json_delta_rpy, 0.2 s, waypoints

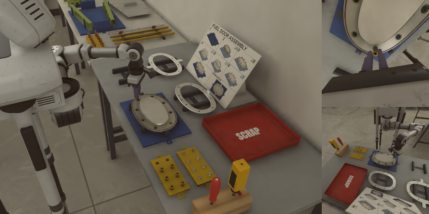R 586 179 928, 0 0 -100, -65 -76 0, 16. Base. Camera 191 -951 1788, 33 71 -62, 91 -41 1

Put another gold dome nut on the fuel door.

{"arm": {"position": {"x": 1.5, "y": -1.3, "z": -4.8}, "grip": 0.00}}
